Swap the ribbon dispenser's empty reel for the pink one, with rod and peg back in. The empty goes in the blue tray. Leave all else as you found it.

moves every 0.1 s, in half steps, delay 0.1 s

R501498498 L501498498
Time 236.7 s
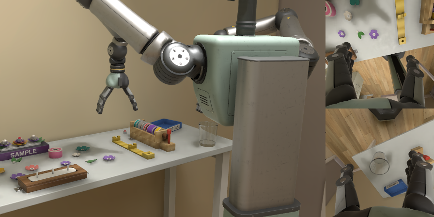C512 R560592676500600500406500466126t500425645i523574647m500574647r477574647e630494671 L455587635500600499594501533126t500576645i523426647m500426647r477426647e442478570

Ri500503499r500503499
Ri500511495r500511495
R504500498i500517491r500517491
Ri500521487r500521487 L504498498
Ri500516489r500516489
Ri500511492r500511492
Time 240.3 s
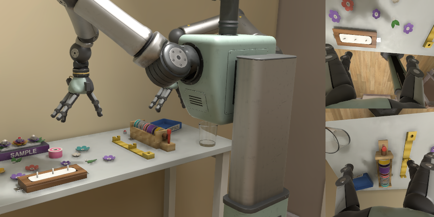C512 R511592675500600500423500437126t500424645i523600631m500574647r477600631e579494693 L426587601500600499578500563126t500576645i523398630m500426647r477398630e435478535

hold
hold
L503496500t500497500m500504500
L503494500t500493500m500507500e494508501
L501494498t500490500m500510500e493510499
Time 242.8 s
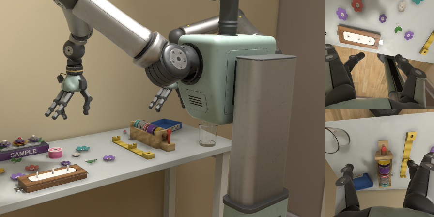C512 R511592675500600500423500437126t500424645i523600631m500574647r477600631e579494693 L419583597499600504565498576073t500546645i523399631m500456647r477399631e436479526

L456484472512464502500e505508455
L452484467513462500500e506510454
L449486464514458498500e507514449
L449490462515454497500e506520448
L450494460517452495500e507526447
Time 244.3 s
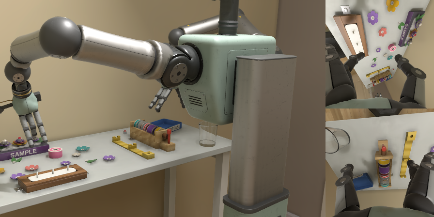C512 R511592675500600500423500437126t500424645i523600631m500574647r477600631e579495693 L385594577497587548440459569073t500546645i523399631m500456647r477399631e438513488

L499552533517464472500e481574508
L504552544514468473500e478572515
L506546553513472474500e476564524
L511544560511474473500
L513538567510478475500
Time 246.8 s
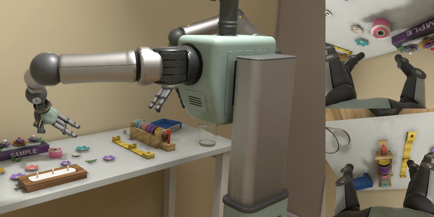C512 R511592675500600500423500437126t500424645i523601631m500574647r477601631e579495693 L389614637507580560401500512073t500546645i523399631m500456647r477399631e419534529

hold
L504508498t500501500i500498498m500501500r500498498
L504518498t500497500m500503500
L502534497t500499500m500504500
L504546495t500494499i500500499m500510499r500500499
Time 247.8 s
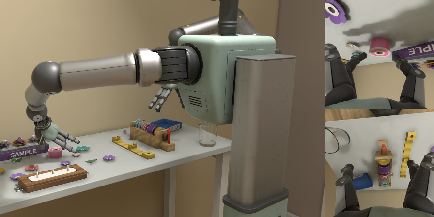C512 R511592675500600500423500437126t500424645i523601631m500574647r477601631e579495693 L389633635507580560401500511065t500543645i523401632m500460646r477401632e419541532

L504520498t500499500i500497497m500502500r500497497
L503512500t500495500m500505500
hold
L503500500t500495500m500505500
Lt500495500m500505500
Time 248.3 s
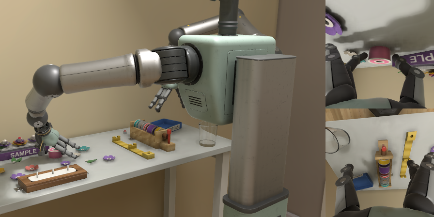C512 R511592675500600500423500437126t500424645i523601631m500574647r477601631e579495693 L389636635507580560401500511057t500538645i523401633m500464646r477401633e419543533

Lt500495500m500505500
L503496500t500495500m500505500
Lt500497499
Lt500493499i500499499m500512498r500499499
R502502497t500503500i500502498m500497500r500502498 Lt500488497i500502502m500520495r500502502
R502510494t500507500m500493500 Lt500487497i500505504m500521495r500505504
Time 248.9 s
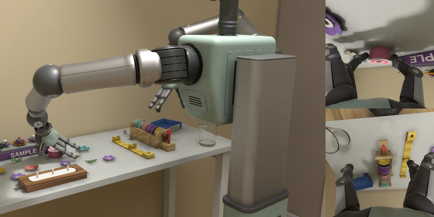C512 R511592675500600500422500437126t500425645i523601631m500574647r477601631e579495693 L389636635507580560401500511051t500536645i523402633m500467647r477402633e419543533

R500524490t500510500m500491500 L503490500t500485497i500506504m500521495r500506504
R498538483t500511500m500490500 L503480500i500505504r500505504
R497548482t500509500m500490500 L503462500499500502500i500505503r500505504
R500552484t500508499m500489499 L506440502498504506500i500506504r500506504e497466498
R500544490t500506499m500489499 L512436507496512512500r500502502e498462503
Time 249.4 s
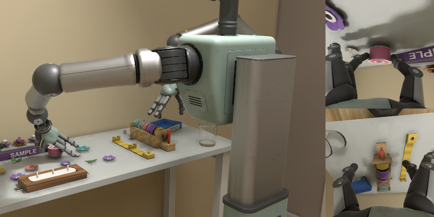C512 R510602671500600500423500437103t500438646i523600631m500559647r477600631e574501694 L389631635506580559401499512049t500535645i523410639m500468646r477409639e419539531

R502530497t500506500m500489500 L520448511494520521500i500505503e495474509
R503518500t500507500m500490500 L529462518489532533500e498476519
Rt500508500m500489500 L537466524487542546500i500502501r500500499
Rt500508500m500489500 L542466528484548552500i500501501r500502501
Rt500509500m500488500 L546468529483552553500i500502501r500504502
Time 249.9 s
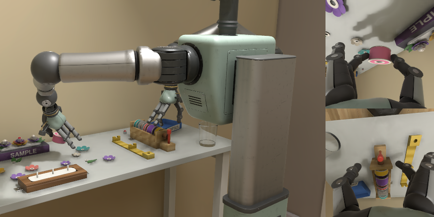C512 R510608670500600500422500437077t500447645i523600631m500542646r477600631e573503695 L395619640497586552412473540049t500535645i523416643m500468646r477413641e418531536

Rt500509500m500488500 L546466529484552556500i500501500r500506503
Rt500509500m500488500 L548466530484554556500i500498499
Rt500509499m500494500 L544468528484552556500i500500499r500504502
Rt500509500m500495500 L544468528484552556500i500501500r500504502e504466552
Rt500510500m500496500 L544468528484552556500i500500499e506464556
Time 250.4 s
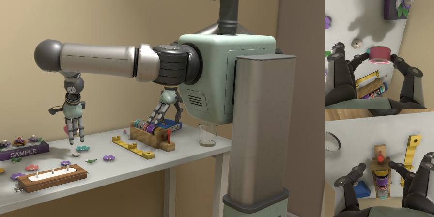C512 R510608670500600500423500437050t500459645i523600631m500528647r477600631e573504695 L406610648476586545466449579049t500535645i523417643m500468646r477419644e418523547

Rt500511500 L546468529485552554500i500503501r500503501
Rt500511500 L547470527484552556500i500504502
Rt500505499i500502498m500491498r500502498 L546470526484552556500i500505502
Rt500501500m500499500 L543468526485552554500
Rt500503500m500501501 L543468526484554556500
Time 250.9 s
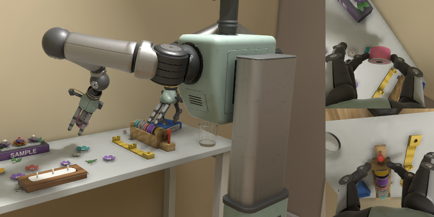C512 R510608670500600500423500437031t500471645i523600632m500521646r477600632e572503695 L417602656456575550534463586049t500535645i523421645m500468646r477422645e421515559

Ri500504496m500504501r500504496 L543470524483550553500e516472541
Ri500504496r500504496 L538474520485544547500e515474535
L530480517491534537500
L520486511494524523500
L512492504497514513500
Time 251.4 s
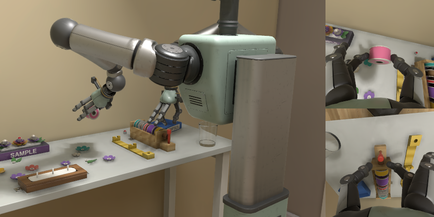C512 R510608671500600500423500437032t500474645i523599632m500524647r477599632e573503695 L426595662450562560575497566049t500535645i523422645m500468646r477422645e424509566

L504496501
hold
hold
hold
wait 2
R504498495
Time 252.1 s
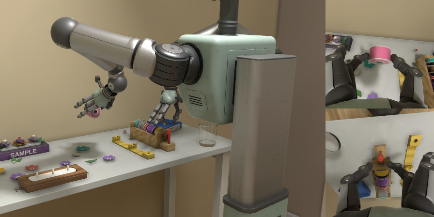C512 R510608670500600500423500437032t500474645i523599632m500524647r477599632e573503695 L427595663450560562578500563049t500535645i523422645m500468646r477422645e424509566

hold
L503498500499500502500
R503498500
hold
R503500500
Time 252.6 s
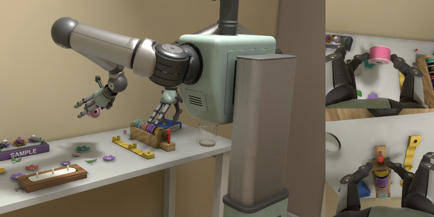C512 R510608670500600500423500437032t500474645i523599632m500524647r477599632e573503695 L427595663450560562578500563049t500535645i523422645m500468646r477422645e424509567

R501508498 L502496497
R501518498
R501530498
R500538500
R500534500e483520499
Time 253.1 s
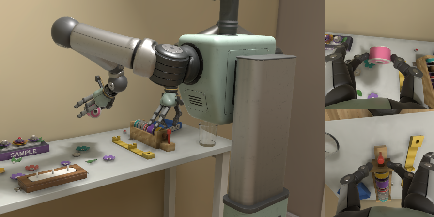C512 R510613670500600500422500437032t500474645i523599632m500524647r477599632e571508695 L427595663449560562578500563049t500535645i523422645m500468646r477422645e424509567

R501522498t500502500i500503497m500498500r500503497
R504512498t500505500m500495500
R502506497t500505500m500495500
R501500498t500505500m500495500
Rt500505500m500495500
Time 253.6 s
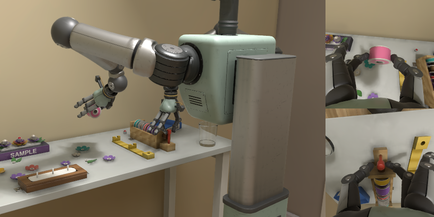C512 R510618670500600500422500437024t500478645i523599633m500520647r477599633e570509695 L427595663449560562578500563049t500535645i523422645m500468646r477422645e424509567

Rt500505500m500495500
Rt500505500m500495500
Rt500505500m500495500
Rt500503499m500495498
Rt500507497i500501499m500487495r500501499
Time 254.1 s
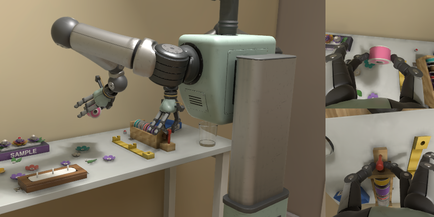C512 R510618670500600500422500437015t500483645i523599633m500516647r477599633e570509695 L427595663449560562578500563049t500535645i523422645m500468646r477422645e424509567

R503498500t500511495i500498502m500481491r500498502
R503488500t500512495i500495504m500481491r500495504
R501474498t500513495i500495504m500480491r500495504
R501460496i500495504r500495504
R499454492501498498500i500496503r500496503
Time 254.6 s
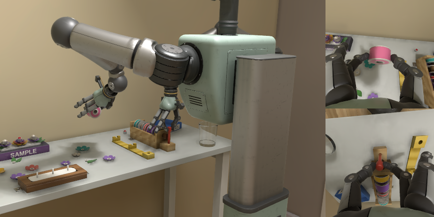C512 R510613670500600500423500437012t500484645i523593638m500514646r477593638e571506695 L427595663449560562578500563049t500535645i523422645m500468646r477422645e424509567

R487466482500492500500i500497502r500497502
R475484467500486500500
R460498448500478500500e442492474
R445502431500468500500i500498501r500498501
R438502420500464500500
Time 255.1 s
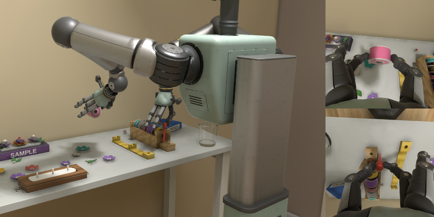C512 R501609659500600500435500424012t500484645i523589640m500514646r477589640e560503689 L427595663449560562578501563049t500535645i523422645m500468646r477422645e424509567

R438504417500462500500i500497502r500497502
R450506432500468500500i500496502r500496502
R464508449499478502500
R481514472499488502500
R495516491i500497501r500497501 L504498501
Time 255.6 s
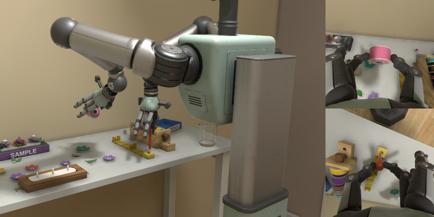C512 R488611643500600500455500410012t500484645i523584643m500514646r477584643e544505680 L427595663450560562578500563049t500535645i523422645m500468646r477422645e424509567

R501510498502498501500e492500494
Ri500496502r500496502
Ri500496502r500496502
hold
hold
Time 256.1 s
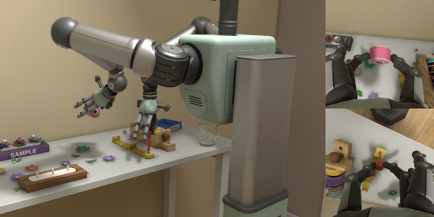C512 R488613643500600501456501410012t500484645i523579645m500514646r477579645e543505679 L427595663450560562578500563049t500535645i523422645m500468646r477422645e424509567

R504502498502500501500
R505506497504500501500
R505514497
R504520498
R503518500
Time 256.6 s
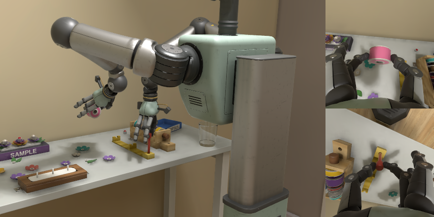C512 R488616643500600503456502410012t500484645i523578645m500514646r477578645e541507678 L427595663449560562578500563049t500535645i523422645m500468646r477422645e424509567

R503514500
R504508501
hold
hold
hold
R503500500t500506498m500490497
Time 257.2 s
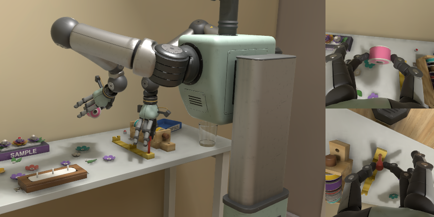C512 R488618643499600503456502410012t500484645i523578645m500514646r477578645e541508679 L427595663450560562578500563049t500535645i523422645m500468646r477422645e424509567

Rt500499500m500499500
R503500500m500501500
Rt500499500
Rm500500499
Rt500499500m500501500
Rt500495500i500502499m500505500r500502499
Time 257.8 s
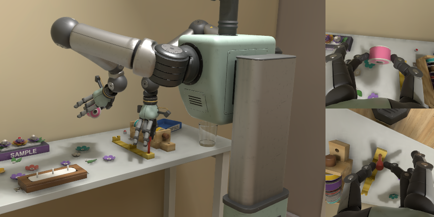C512 R488618643499600503456502410016t500482645i523578645m500516647r477578645e541509679 L427595663450560562578500563049t500535645i523422645m500468646r477422645e424509567

Rt500490500i500513493m500509500r500513493
Rt500493500i500517490m500507500r500517490
Ri500517489r500517489
Ri500512491r500512491
R503490500i500508493r500508493
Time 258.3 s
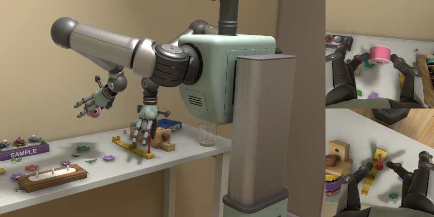C512 R488618643499600503456502410032t500474645i523595635m500524647r477595635e541509679 L427595663450560562578500563049t500535645i523422645m500468646r477422645e424509567

R503478500i500505496r500505496
R504464501i500503497r500503497
R506454502
R511460512496504505500t500497500i500501499m500503500r500501499
R520476523491508508500
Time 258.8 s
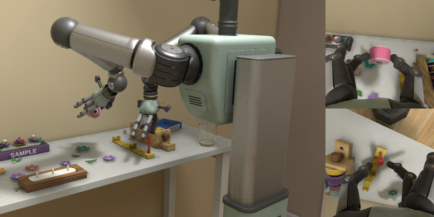C512 R489610643499600502456502410032t500474645i523602630m500524647r477602630e545504680 L427595663450560562578500563049t500535645i523422645m500468646r477422645e424509567

R533492542483514512500
R545498562476518517500e618518574
R557500579471524523500e652518573
R565500585467528525500e678530565
R566502584466528527500
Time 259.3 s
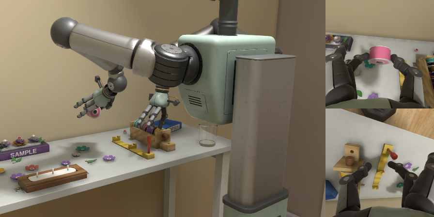C512 R499609658482597484443477421038t500471645i523603629m500527647r477603629e580508698 L427595663450560562578500563049t500535645i523422645m500468646r477422645e424509567

R565502582467526525500
R554506571473522522500
R536512554478518515500
R519524533484514510500
R504538514491510508500
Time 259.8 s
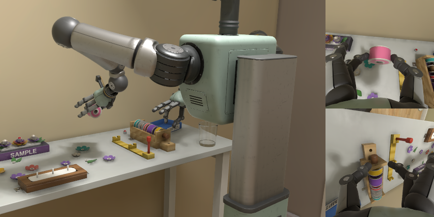C512 R512610677459585466437447444038t500471645i523603629m500527647r477603629e613521700 L427594663449560562578501563049t500535645i523422645m500468646r477422645e424509566

R496542499493506505500e493524502
R492534494
R493520492
hold
hold
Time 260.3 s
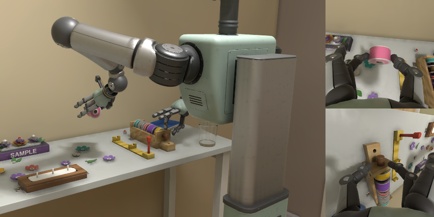C512 R511619677455582464436442449038t500471645i523603629m500527647r477603629e612525701 L427595663449560562578501563049t500535645i523422645m500468646r477422645e424509567

hold
hold
hold
R498498499
hold
hold
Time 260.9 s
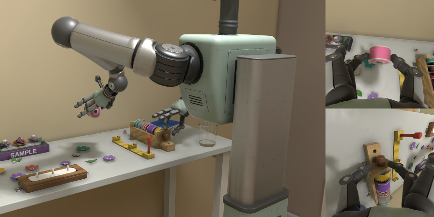C512 R510619677455582464436442449038t500471645i523603629m500527647r477603629e612525701 L427595663449560562578501563049t500535645i523422645m500468646r477422645e424509567

hold
R495508493
R489518488
R486522489
R487520487502498501500t500502500m500498500
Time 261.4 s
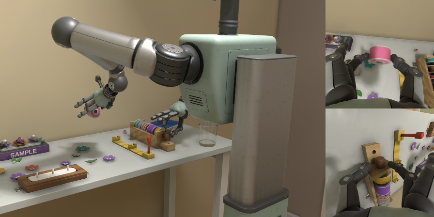C512 R508622676455582464436442449038t500471645i523603629m500527647r477603629e609527701 L427595663449560562578501563049t500535645i523422645m500468646r477422645e424509567

R492514491t500506500m500494500 Lt500487498m500522494
R497506495
Rt500506500m500494500
Rt500506500m500494500
Rt500506500m500494500
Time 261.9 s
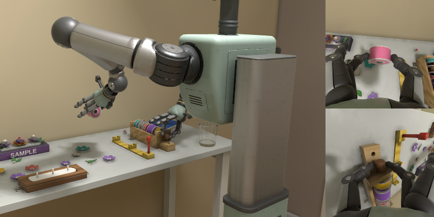C512 R507625675455582464437442448024t500478645i523603629m500520647r477603629e607529702 L427595663449560562578501563049t500535645i523422645m500468646r477422645e424509567

Rt500506500m500494500
Rt500505498i500499501m500492497r500499501
Rt500512495i500495504m500480491r500495504
R502498497t500519491i500494505m500469484r500494505
R507498491t500521491i500494505m500469484r500494505
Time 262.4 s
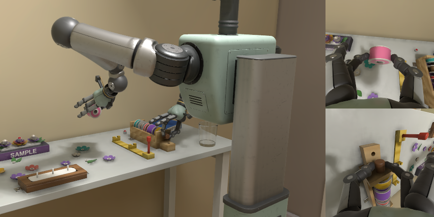C512 R507625675455582464437442448019t500481645i523599632m500517646r477599632e607529702 L427595663449560562578501563049t500535645i523422645m500468646r477422645e424509567

R515498481t500521491i500494505m500469484r500494505
R526498467i500494505r500494505
R537498453i500493505r500493505
R544498445i500493504r500493504e532502495
R546498442i500493504r500493504e532500495
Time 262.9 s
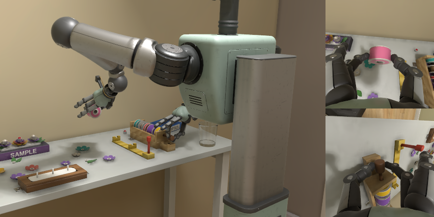C512 R515625666455582464437442448018t500481645i523589639m500517646r477589639e614529701 L427595663449560562578501563049t500535645i523422645m500468646r477422645e424509566

R545498444i500493504r500493504e529500492
R541500448i500493504r500493504
R530500462
R517500475
R508500486i500497501r500497501
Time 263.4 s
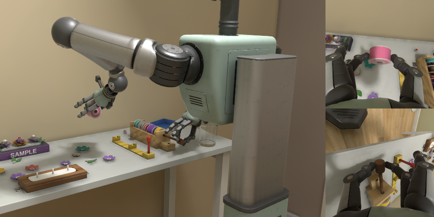C512 R524625655455582464437442448018t500481645i523581644m500517646r477581644e621530699 L427595663449560562578501563049t500535645i523422645m500468646r477422645e424509567

hold
R501498498
Ri500499501r500499501
Rt500516493i500499500m500476489r500499500
R501498498t500505498i500499500m500491497r500499500
R501496498t500499500i500501500m500500501r500501500
Ri500501500m500501500r500501500
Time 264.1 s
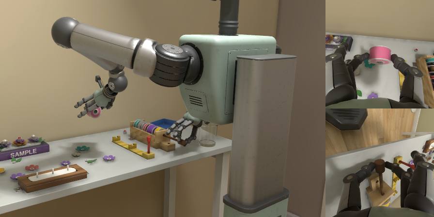C512 R524624654455582464437442448020t500480645i523578645m500518647r477578645e621530699 L427595663449560562578501563049t500535645i523422645m500468646r477422645e424509567

hold
Rt500499500m500500499
Rt500497500m500502499
Rt500493500i500508496m500506500r500508496
Rt500492500i500514492m500508500r500514492
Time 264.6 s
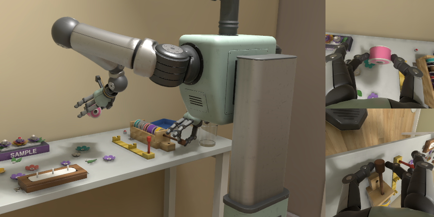C512 R524624654455582464437442448027t500477645i523580644m500522646r477580644e621530699 L427595663449560562578501563049t500535645i523422645m500468646r477422645e424509567

Rt500494500i500514492m500506500r500514492
Rt500497500i500513491m500503500r500513491
Ri500510492r500510492
R501498498i500508493r500508493
R504490501
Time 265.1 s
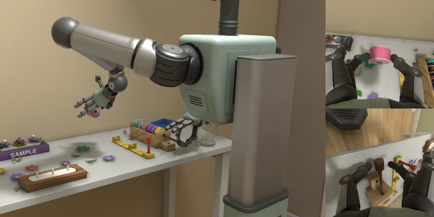C512 R524624654455582464437442448038t500471645i523599632m500527647r477599632e621530699 L427595663449560562578501563049t500535645i523422645m500468646r477422645e424509567

R509478505i500503497r500503497
R514460511
R513446518t500502500i500501499m500499500r500501499
R497444520m500498500
R476448524t500507498i500499501m500490497r500499501
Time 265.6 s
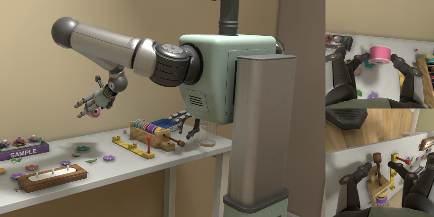C512 R526614658455582464437442448036t500472645i523602629m500526647r477602629e628526697 L427594663449560562578501563049t500535645i523422645m500468646r477422645e424509567

R453456534502500497500t500502500i500501500m500498500r500501500e456466514
R435462543505500494500t500505499i500500501m500495499r500500501e425460517
R427472557511500486500t500499500i500501500m500502501r500501500e403456520
R424484570516500480500m500502501e384456515
R424492580520502475500t500498501e365456505
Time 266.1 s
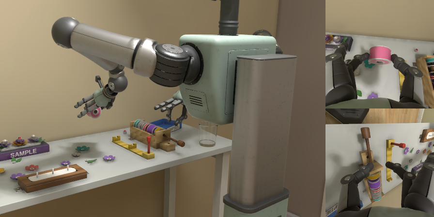C512 R510605672463588470432453444029t500475644i523602629m500522646r477602629e607515700 L427595663449560562578501563049t500535645i523422645m500468646r477422645e424509567

R420496587522502472500e350458493
R419498589525500472500e345462479
R422500589525500472500e342472464
R425500584524500473500e345482451
R436500574522500476500
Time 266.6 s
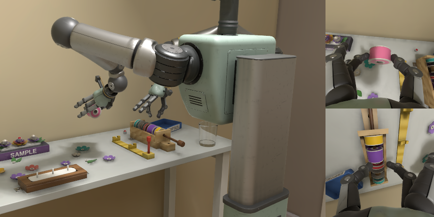C512 R488606697488599490423484438032t500474645i523603629m500524647r477603629e567506694 L427595663449560562578500563049t500535645i523422645m500468646r477422645e424509567

R450504560518500481500
R466512542514500486500
R483520525509500492500e444534474
R495522509e475536493
R503514502
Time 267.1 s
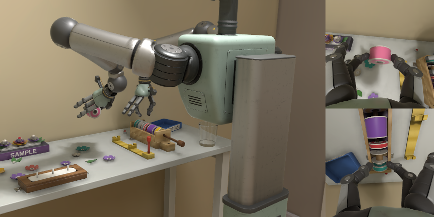C512 R479609707500600500422500437032t500474645i523603629m500524647r477603629e548511685 L427595663450560562578500563049t500535645i523422645m500468646r477422645e424509567

hold
hold
hold
hold
R503500500
